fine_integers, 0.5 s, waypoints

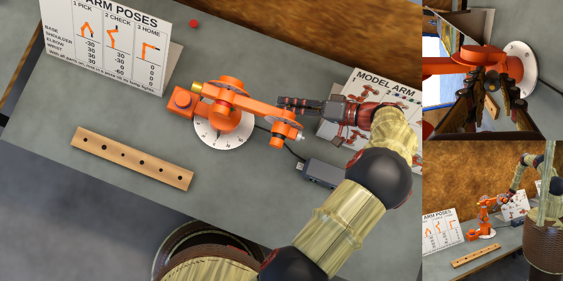R 630 18 190, -9 87 -48, 22 -45 -87, 22. Base. Camera 264 101 1417, 16 6 -99, 37 -93 0
63028,1759,19035,-20490,-2844,-434,2159,0,0,0

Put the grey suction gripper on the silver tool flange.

54686,-9929,27087,-14368,-1419,-1079,1218,0,3,-1
